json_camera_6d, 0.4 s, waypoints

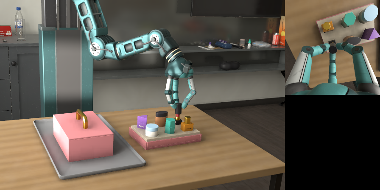R 126 32 1329, 0 100 2, -94 -1 34, 18, tips 0 -17 152, 17 10 152, -14 8 152. Base. Camera 514, 5 -96 -29
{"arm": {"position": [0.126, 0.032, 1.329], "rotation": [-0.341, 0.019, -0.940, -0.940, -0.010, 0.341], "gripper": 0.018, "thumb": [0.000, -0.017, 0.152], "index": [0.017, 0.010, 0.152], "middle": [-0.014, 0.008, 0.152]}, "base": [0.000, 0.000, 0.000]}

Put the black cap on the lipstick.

{"arm": {"position": [0.125, 0.046, 1.333], "rotation": [-0.341, 0.019, -0.940, -0.940, -0.009, 0.341], "gripper": 0.003, "thumb": [0.000, -0.011, 0.149], "index": [0.009, 0.004, 0.148], "middle": [-0.006, 0.003, 0.147]}, "base": [0.000, 0.000, 0.000]}
